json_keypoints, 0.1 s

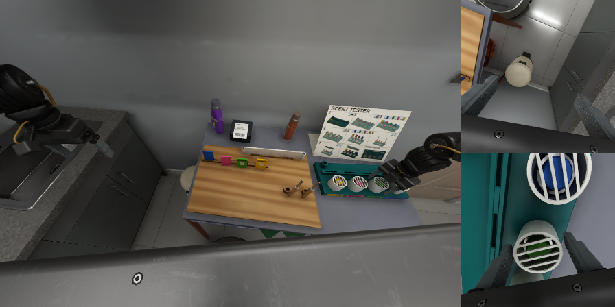R 355 -692 68, 0 0 -100, -95 -31 0, 71. L 415 394 338, 0 0 -100, 4 100 0, 110. Base. Camera 122 -6 711, 57 -4 -82, -8 -100 0
{"right": {"points": [355.3, -692.1, 187.8, 398.8, -677.9, 67.8, 312.0, -706.4, 67.8]}, "left": {"points": [414.6, 394.0, 457.7, 417.5, 459.3, 337.9, 411.7, 329.4, 337.6]}, "base": [0.0, 0.0, 0.000]}

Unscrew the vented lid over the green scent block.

{"right": {"points": [355.5, -692.2, 187.6, 399.8, -703.2, 67.6, 311.2, -681.3, 67.6]}, "left": {"points": [414.6, 394.3, 457.4, 417.4, 459.5, 337.5, 411.7, 329.7, 337.2]}}
